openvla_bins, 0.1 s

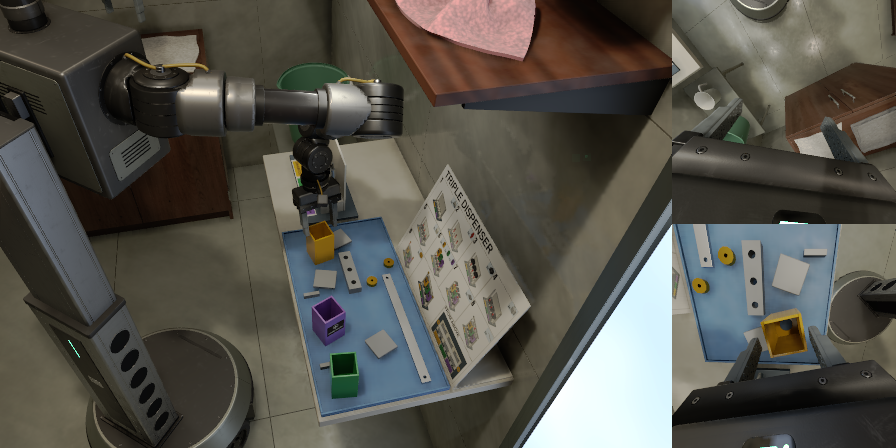R -41 5 1359, 6 80 60, -90 31 -32, 66. L -599 -600 1514, -1 69 72, -88 -34 32, 110. Camera 1941, 1 -69 -72

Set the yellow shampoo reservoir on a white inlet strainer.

128 131 131 128 128 128 154 128 128 128 128 128 128 255
